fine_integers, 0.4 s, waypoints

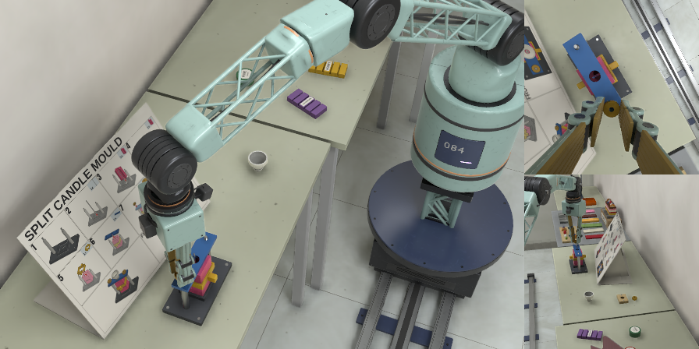R 936 -466 162, 0 -1 -100, 63 78 -1, 27. Base. Camera 1635 -7 1419, -61 -24 -76, -37 93 0
93611,-46637,16235,-10429,-29625,91,2675,0,0,0

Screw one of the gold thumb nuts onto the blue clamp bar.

93568,-46529,15747,-10425,-29587,-19,1540,10,-3,1
